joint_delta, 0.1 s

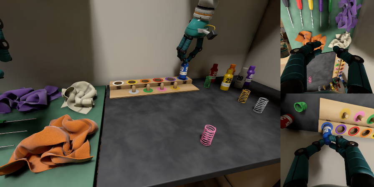R joints 85 65 -60 72 81 -75 -72, 651 -339 115, 25 4 -97, -14 99 0, 9, tips 0 -14 145, 12 11 146, -12 12 146. L joints 115 73 -89 132 -101 73 84, 445 160 182, 34 -2 -94, 94 -6 34, 30, tips 0 24 145, 12 -24 146, -12 -23 146. Torso joints 431. Base. Head -14 29. Camera 191 -22 233, 85 -22 -48, -25 -97 0

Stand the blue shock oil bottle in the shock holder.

R497498500499498503500491t500507498i500495498m500496498 L500500500500500500500499t500500500i500500500m500500500 B500500500
